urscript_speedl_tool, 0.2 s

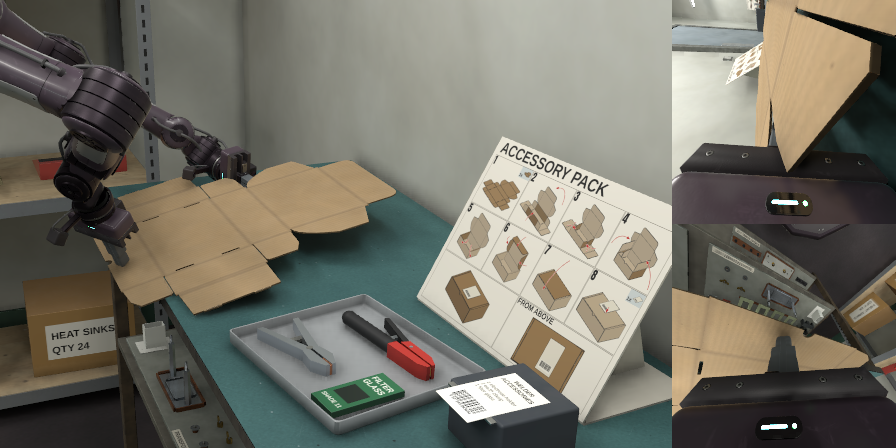R -380 647 1547, 17 88 44, -86 -8 50, 0. L -144 617 1832, 68 19 -71, -8 98 18, 0. Base. Camera 660, 0 35 94, 100 -1 0

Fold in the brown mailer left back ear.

speedl(in_tool([-0.098, -0.027, -0.083, 0.34, -0.44, 0.21]), a=5) # right
rq_move(255) # right
speedl(in_tool([-0.001, 0.001, 0.002, 0.00, 0.00, 0.00]), a=5) # left
rq_move(252) # left
set_base([0.000, 0.000, 0.00])
